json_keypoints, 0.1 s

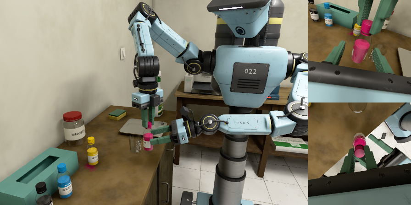R 385 -373 172, 0 0 -100, -87 50 1, 22. L 386 -352 117, 21 -94 -26, -98 -21 -1, 65. Camera 1060 -183 500, -91 -23 -33, -24 97 0
{"right": {"points": [385.9, -373.3, 291.9, 403.7, -383.4, 171.8, 367.1, -362.3, 172.0]}, "left": {"points": [360.7, -238.3, 147.9, 343.9, -360.6, 116.6, 427.1, -342.5, 117.0]}}

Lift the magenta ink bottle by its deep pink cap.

{"right": {"points": [383.9, -361.9, 291.9, 392.1, -366.0, 171.8, 374.8, -356.0, 172.0]}, "left": {"points": [363.1, -249.1, 148.2, 346.6, -371.4, 116.6, 429.7, -353.0, 117.1]}}
